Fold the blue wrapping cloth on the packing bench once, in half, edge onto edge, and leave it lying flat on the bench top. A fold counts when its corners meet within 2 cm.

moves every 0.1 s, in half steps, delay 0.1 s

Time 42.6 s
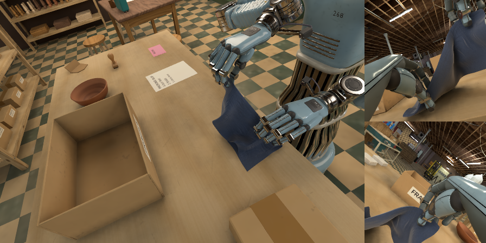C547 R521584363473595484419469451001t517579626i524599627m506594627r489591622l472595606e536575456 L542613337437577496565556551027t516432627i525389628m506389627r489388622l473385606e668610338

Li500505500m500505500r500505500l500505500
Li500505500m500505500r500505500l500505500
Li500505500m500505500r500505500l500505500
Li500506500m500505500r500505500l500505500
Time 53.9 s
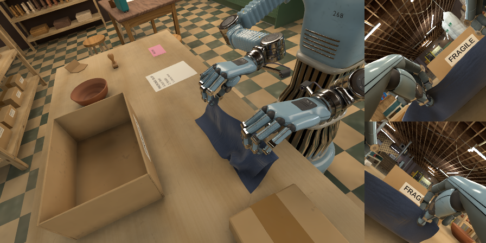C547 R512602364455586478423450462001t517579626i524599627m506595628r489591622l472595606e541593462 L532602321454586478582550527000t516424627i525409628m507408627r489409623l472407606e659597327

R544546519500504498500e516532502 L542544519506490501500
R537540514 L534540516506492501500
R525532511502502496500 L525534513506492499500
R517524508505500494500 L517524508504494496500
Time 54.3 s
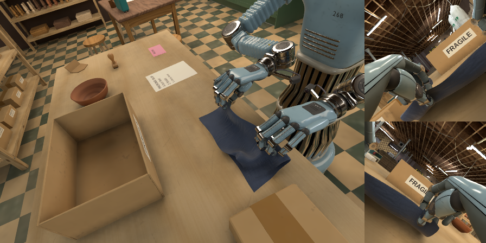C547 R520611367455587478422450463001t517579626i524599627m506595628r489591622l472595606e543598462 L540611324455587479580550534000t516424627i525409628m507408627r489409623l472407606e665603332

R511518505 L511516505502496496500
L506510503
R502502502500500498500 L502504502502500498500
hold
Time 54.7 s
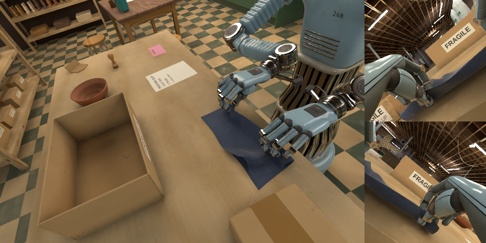C547 R523615368457588480421453462001t517579626i524599627m506595628r489591622l472595606e545600463 L543615325457588480580548537000t516424627i525409628m507408627r489409623l472407606e666606334

hold
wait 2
R500502500
R498502500
hold
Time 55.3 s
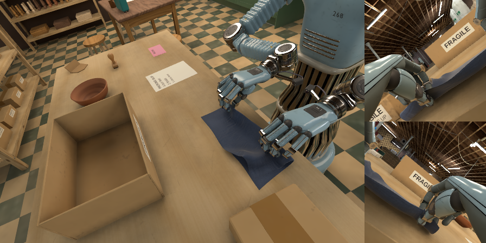C547 R523615368458588480420453462001t517579626i524599627m506595628r489591622l472595606e545601463 L543615325457588480580547538000t516424627i525409628m507408627r489409623l472407606e666606334

hold
hold
Rt499502499i500499500m500498499r500503500l500502500 Lt501489496i499504498m499501499r500499500l500497500
R502498502t499494501i500508501m501509500r500512501l499512502 L500498500t501500500i501491500m500489501r500488501l499488502
R502496502t499483502i501518501m500515501r500523501l500517502 L502496502t500512500i502476500m500482501r500477501l499477501
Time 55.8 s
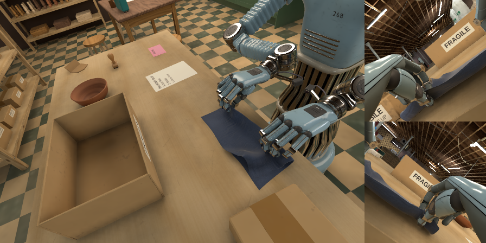C547 R523615368458588480420453462004t516578626i524600627m506596627r489596623l472599607e545601463 L543615325457588480580547538001t516423627i525407627m507405627r489405623l472403607e666606334

R504494502t500479501i500520500m500520500l501519500 L504494502t500518501i500474500m500477500r500475499l500476499
R504494502t500485501m500516500r500513500l501514499 L506494503500500498500i499481499m500482499l501484498
R504496502502500496500t500491500m500511499r500509499l501511498 L504494502500500496500t500509501r500492499l501491498
R504500502505500492500 L504496502503500494500t500507499
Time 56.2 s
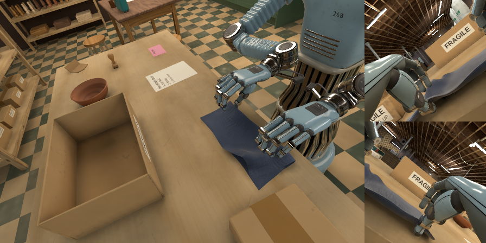C547 R523613369459589480420454462042t516561630i524620627m506618628r489618623l472621607e544600463 L544613326458589480580546538043t516440629i525380627m507380627r489380622l472378606e666604333

R504500500505500492500 L504498500505500492500t501503496
R506496501503500490500t501498497 L506496503505500490500t502497495
R506492503505500489500t500501499 L504492502505500489500t501497498
R504492502507500487500 L502492502506500485500t499505500
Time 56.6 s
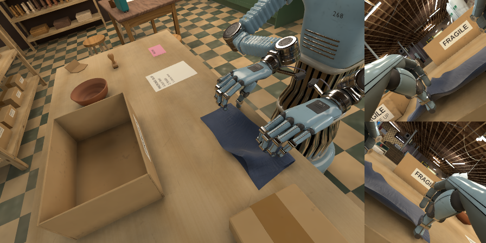C547 R525613369466592484416462460044t517559627i524620627m506620627r489621623l473623606e544599462 L545613326465592484583539539037t518433626i525379627m507379627r489379622l472376606e665599329

R504486500508500485500e495482489 L504488500508500483500t498509501e485450472
R504462504508500481500t500498500e490470483 L506462499510500481500
R503434508511500477500e484458478 L506434497511500477500
R498410518511500475500e481446474 L509410489511500475500
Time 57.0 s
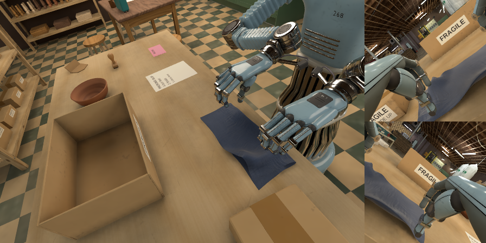C547 R526605370479597490412477458045t516559627i524620627m506620627r489621623l473623606e542593458 L547605326479597490588523542046t516442627i525379627m507379627r489379622l472376606e660585322

R491398523513500475500e481438476 L512398479511500475500
R489408527513500475500e484438480 L513406475513500475500
R487428525511500477500e483438488 L509426477513500477500
R490460515507502487500e486458496 L506460487508500485500
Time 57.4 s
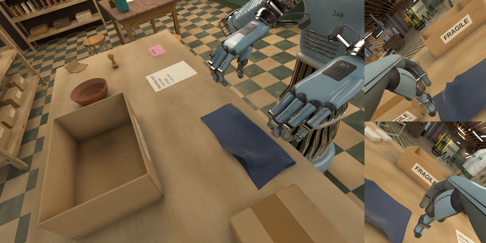C547 R525586376498600499410498457045t516558627i524620627m506620627r489621623l473623606e538580454 L550586321498600499590502543046t516442627i525379627m507379627r489379622l472376606e655565318

hold
R502498500500500500500 L500498500
hold
hold
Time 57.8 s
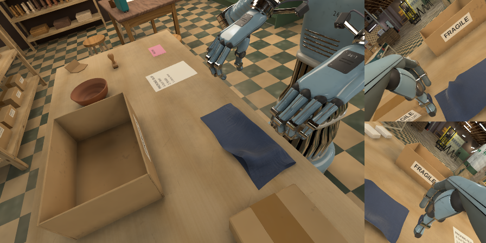C547 R525584377500600500410500457045t516558627i524620627m506620627r489621623l473623606e537578454 L550584321500600500590500543046t516442627i525379627m507379627r489379622l472376606e653564317

R496510483t500494500i500506500m500506500r500506500l500506500 L480508496493512505500
R492522463500498500500t500491500i500509500m500509500r500509500l500507500 L459518489489524509500
R488532448l500507500 L442528482487528509500
R484538444500498502500l500504500 L432534478487528509500
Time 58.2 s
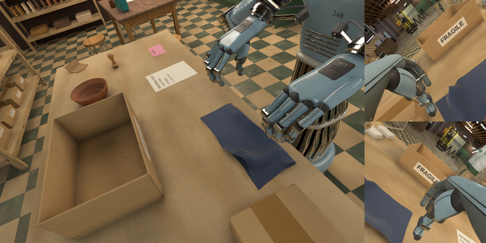C547 R523589370501600501410501457060t516552628i524628627m506628627r489629623l473630606e539579451 L542588318496600494595506529046t516442627i525379627m507379627r489379622l472376606e651569318

R486548442t500497500 L428542478487528511500
R486556442498498502500 L426550478487528511500
R489562451 L436560479487528511500
R492564463 L450564482487528513500
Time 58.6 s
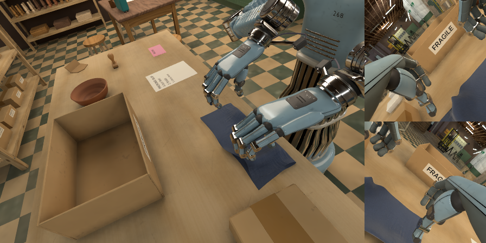C547 R520600358500600501411500455063t516549628i524629627m506629627r489630623l473632606e543582445 L526598313487598487599514507046t516442627i525379627m507379627r489379622l472376606e642578319

R496558477498498502500 L469562489487528513500
R499552490 L485556492487526511500
R500544498498498500500 L494548495491516505500
R500538500e501514510 L500540500
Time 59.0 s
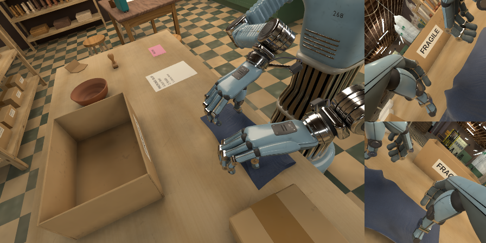C547 R519612354500600500411500454063t516549628i524629627m506629627r489630623l473632606e546588445 L521611311478596482597520488046t516442627i525379627m507379627r489379622l472376606e641585321

R500530502 L502530500
R500526502 L500520500
L500512502
R502506500
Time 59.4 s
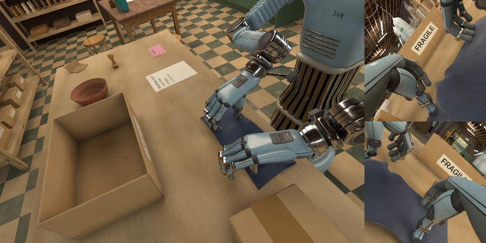C547 R519617354500600500411499454064t516549628i524629627m506629627r489630623l473632606e546589446 L521615311478596482597520488046t516442627i525379627m507379627r489379622l472376606e641587322

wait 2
L500502498
Ri501500501 L500502496t501501500
L503502492
L504502486
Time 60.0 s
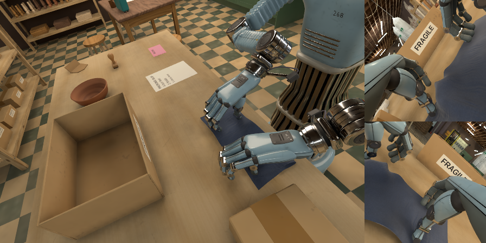C547 R519617354500600499411499454064t516549628i525629627m506629627r489630623l473632606e546590446 L522615311478596482597520488046t516442627i525379627m507379627r489379622l472376606e641587322

R500506500 L504502480
L506502479
L506502479500500502500
L504502478
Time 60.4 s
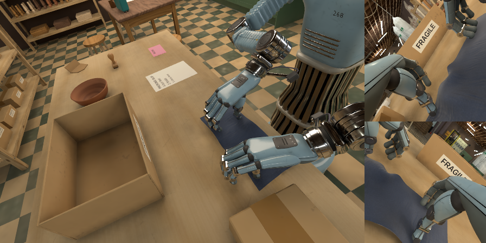C547 R519617354499600499411499454064t516549628i525629628m506629627r489630623l473632606e546590446 L523615307478596482597520488046t517442627i525379627m507379627r489379622l472376606e642586322

Rt500499500 L504502482
Ri500501500 L504502486t499502500
L503504490
hold
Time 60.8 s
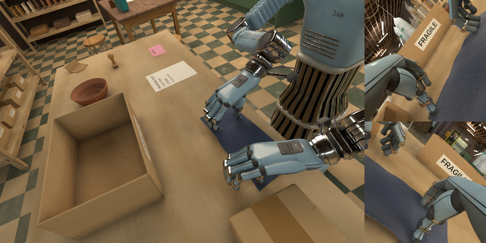C547 R519617354499600499411499454064t516549628i525629628m506629627r489630623l473632606e546590446 L524615304477596482597521488046t517442627i525379627m507379627r489379622l472376606e642586322

hold
Rm500500501
R500504502 L500500498t499508500i500494500m500494500r500494500l500494500
R500494502 L500492498t499512500i500492500m500491500r500491500l500491500
R500482500t499500500 L500480500500498498500t499513500
R502464502 L500460502504490496500t500510500
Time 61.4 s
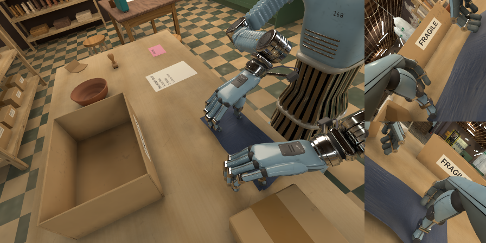C547 R519616354500600500411500454065t516548628i525630628m506629628r489630623l473632606e545589446 L524614303478596482597520489061t516450628i525373627m507372627r489372623l472369606e642585321

R504448504t500501500 L499440506509484493500t500501500
R503438512m500500499 L506426515511480491500t501496500
R504430521i500499500 L516418520513480489500
R508424533 L537416526513480491500
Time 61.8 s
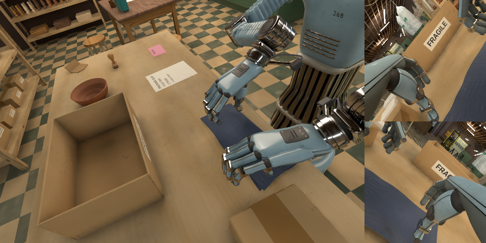C547 R520604356500600500411500454064t516549628i525630628m506629627r489630623l473632606e543583445 L525601305485598486599515502065t516453628i525372627m507371627r489370622l472367606e641576319

R513424546 L559422535511480491500t500499500
R518438556e479476526 L572444536511480489500
R518452560 L575466534513480489500
R514468558 L567486529513480489500
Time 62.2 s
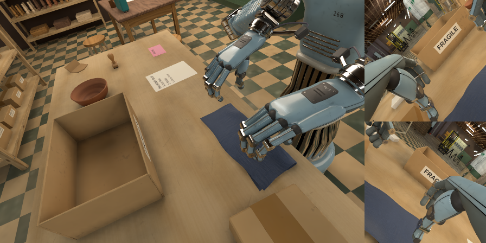C547 R523590366499600499411499454063t516549628i525629628m506629627r489630623l473632606e539579451 L538587312494600493598507519064t516451628i525371627m507371627r489370622l472367606e651565317

R513480548e485488529 L556496522513482489500
R507490527e488486517 L533500514509490493500
L511502505
L502502500500500498500
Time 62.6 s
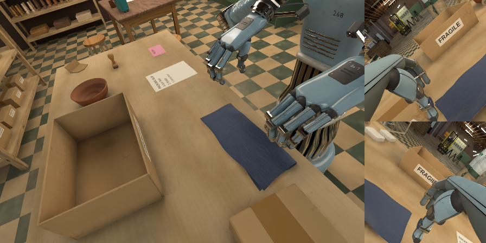C547 R525586374499600499411499454063t516549628i525629628m506629627r489630623l473632606e537577455 L548585317499600500596501530064t516451628i525371627m507371627r489370622l472367606e657561318

R500500500 L500500500
hold
hold
hold
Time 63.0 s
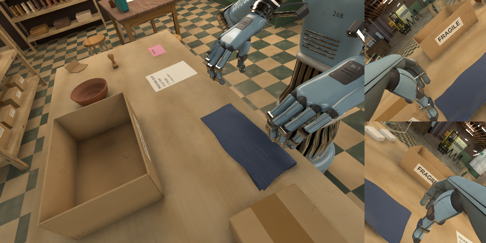C547 R525586374500600500411500454063t516549628i525629628m506629627r489630623l473632606e537577455 L548586317500600500596500530064t516451628i525371627m507371627r489370622l472367606e657561318

R518510484502490496500 L511512513500506496500e514488502
R536520464505482494500 L523526527501514492500e524490503
R550532449505478494500 L529542533503516492500e524498505
R555546442505476494500 L525556533503516492500
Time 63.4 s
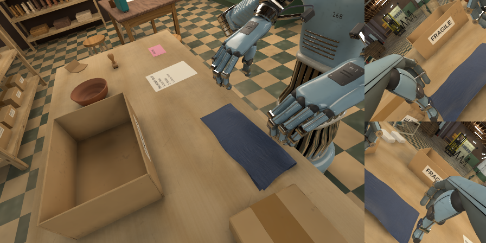C547 R531590367503600503417504444063t516549628i525629628m506629627r489630623l473632606e539579451 L552591321504600500597496522064t516451628i525371627m507371627r489370622l472367606e660560318

R550560445505476492500 L519562532501516492500
R541572452505478492500 L511568529503516492500
R526570463503478494500 L502560522503516492500
R515562477503478494500 L498550514501516492500
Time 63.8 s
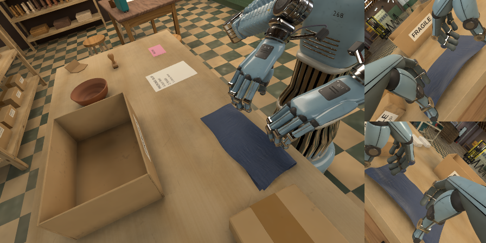C547 R540604357507599508428510431063t516549628i525629628m506629627r489630623l473632606e543585446 L555605327510599501599490510064t516451628i525371627m507371627r489370622l472367606e662565319

R507550491 L497542508
R502540498500496498500 L500536504
R500530500 L502528502
R500522502 L500520500500500500500
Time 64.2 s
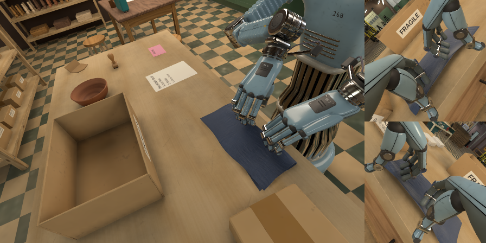C547 R541613355508599509433513427063t516549628i525629628m506629627r489630623l473632606e544589448 L555613328512599500599488506064t516451628i525371627m507371627r489370622l472367606e661569319

R500516502 L500516500
R500510502 L500512500
R500504502
R500500502
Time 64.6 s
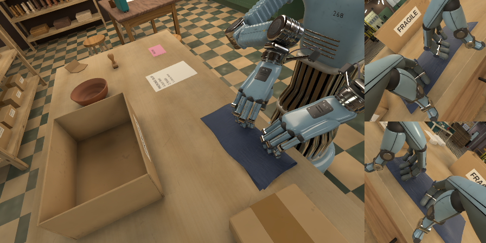C547 R541616356508599509433512427063t516549628i525629628m506629627r489630623l473632606e545591449 L555616328512599500599488505064t516451628i525372627m507371627r489370622l472367606e661571319

R500490502 L500488502
R500478502500502500500i500501500 L502476500
R500458502498506504500 L502462500500494504500
R497442506495512506500e491470489 L500450498499488506500
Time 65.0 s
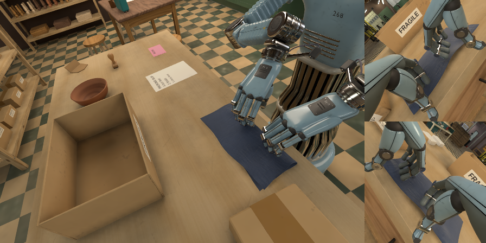C547 R541611356507599508431511428064t516549628i525629628m506629627r489630623l473632606e544589448 L555611328511599501599489507064t516451628i525371627m507371627r489370622l472367606e662568319

R486426519495516506500 L499436494499486508500
R474418531495516506500 L495424487499486508500
R463424544495516506500 L494424477499488508500
R456436552495516506500 L491430469499488508500
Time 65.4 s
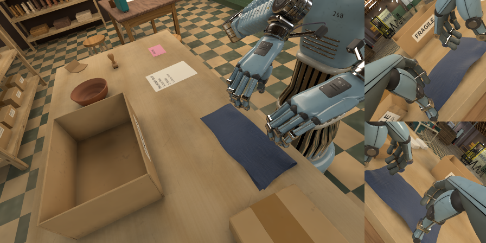C547 R536594362504600503422505437064t516549628i525630628m506629627r489630623l473632606e541581449 L554596325505600501598495518064t516451628i525371627m507371627r489370622l472367606e662561319

R456452550495516506500 L490444465497486508500
R463468542495514506500 L490460467497486506500
R479484526498510504500 L494478479500492504500
hold
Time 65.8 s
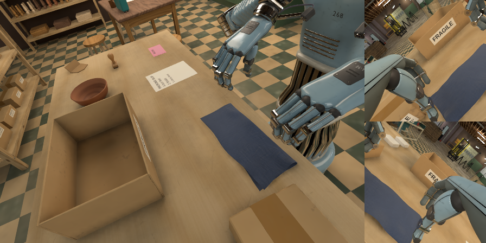C547 R528587370500600500416500445064t516549628i525630628m506629627r489630623l473632606e538579454 L552587318500600500597500526064t516451628i525371627m507371627r489370622l472367606e661558318

hold
hold
hold
hold
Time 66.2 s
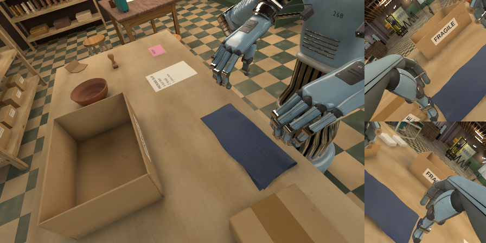C547 R528587370500600500416500445064t516549628i525630628m506629627r489630623l473632606e538579454 L552587318500600500597500526064t516451628i525371627m507371627r489370622l472367606e661558318

hold
hold
hold
hold
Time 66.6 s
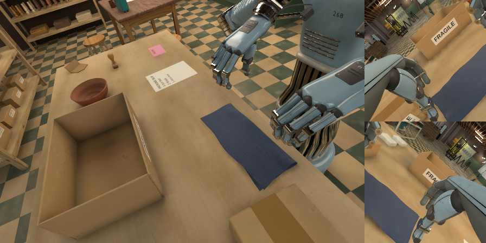C547 R528587370500600500416500445064t516549628i525630628m506629627r489630623l473632606e538579454 L552587318500600500597500526064t516451628i525371627m507371627r489370622l472367606e661558318

hold
hold
hold
hold
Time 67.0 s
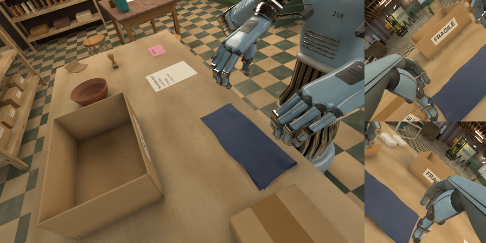C547 R528587370500600500416500445064t516549628i525630628m506629627r489630623l473632606e538579454 L552587318500600500597500526064t516451628i525371627m507371627r489370622l472367606e661558318

done
